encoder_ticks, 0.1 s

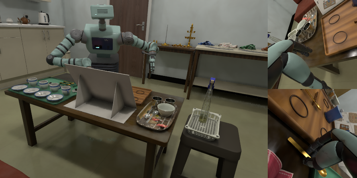R joints 57 49 -63 130 33 -82 65, 463 -62 16, 17 -9 -98, 69 72 5, 6, tips 13 27 104, 18 46 105, 3 46 105. L joints -9 63 41 135 85 -83 48, 450 420 165, 0 0 -100, -100 0 0, 81, tips 13 11 103, 18 -89 104, 3 -89 105. Torso joints 17. Base. Camera 1774 108 497, -92 12 -36, 11 99 6
2696,2608,1326,3528,2427,1111,2787,6,13,27,104,18,46,105,3,46,105,1949,2763,2511,3580,3014,1104,2593,81,13,11,103,18,-89,104,3,-89,105,17,0,0,2048

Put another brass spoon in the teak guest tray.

2706,2620,1341,3544,2462,1109,2790,0,13,31,104,18,44,105,4,46,106,1949,2763,2511,3580,3014,1104,2593,81,13,10,103,18,-89,104,3,-90,105,17,0,0,2048
